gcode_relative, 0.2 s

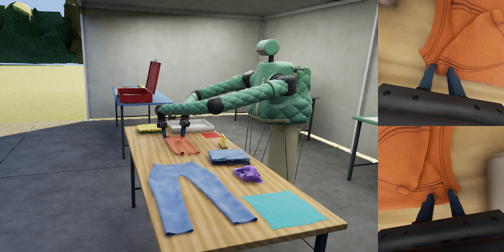R 716 -139 17, 14 8 -99, 0 -100 -8, 31. L 863 -139 17, -14 9 -99, 0 100 9, 28. Base. Camera 1310 1873 644, -30 -92 -25, -95 30 3

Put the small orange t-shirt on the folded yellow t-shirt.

T1 G91 G1 X-0.6 Y1.3 Z0.0 A0.2 B-0.3 C0.0 S23.5
T2 G91 G1 X0.3 Y2.4 Z0.9 A-0.3 B0.0 C0.0 S23.8
